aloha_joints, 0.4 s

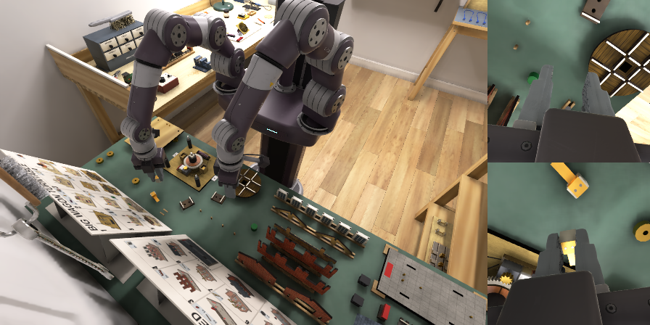R joints 0 36 23 87 0 34 -41, 492 -187 817, 1 0 -100, 66 -75 0, 17. L joints -15 15 28 99 0 38 -51, 416 91 891, -1 0 -100, -92 -39 0, 34. Torso joints 640. Base. Camera 731 349 1508, -52 -36 -77, -58 82 1
[-0.270, 0.266, 0.486, 1.731, -0.002, 0.663, -0.895, 0.36, -0.003, 0.621, 0.402, 1.517, 0.008, 0.586, -0.723, 0.18, 0.640, 0.000, 0.000, 0.000]

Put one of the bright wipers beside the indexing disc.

[-0.270, 0.266, 0.486, 1.730, -0.002, 0.663, -0.895, 0.36, -0.162, 0.446, 0.417, 1.665, 0.002, 0.603, -0.897, 0.08, 0.640, 0.000, 0.000, 0.000]
